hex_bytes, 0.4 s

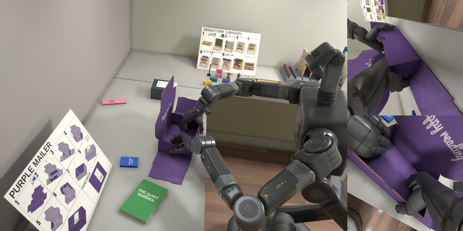R 171 853 1139, 24 97 -2, -97 24 7, 62, tips 18 6 124, 21 83 125, 4 83 125, -13 80 122, -27 82 110. L 74 853 988, -72 68 15, -25 -5 -97, 0, tips 12 -38 124, 21 -51 124, 4 -51 126, -12 -50 121, -27 -49 109. Base. Camera 1658, 5 56 83, 100 -9 0

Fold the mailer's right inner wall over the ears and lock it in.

7FC6FB67C5C17EC79760D80080080080080080080080080080181A8008008208007FE7F780B800800800FE780D8008008008008008008008008008008007EF7FA802800800800
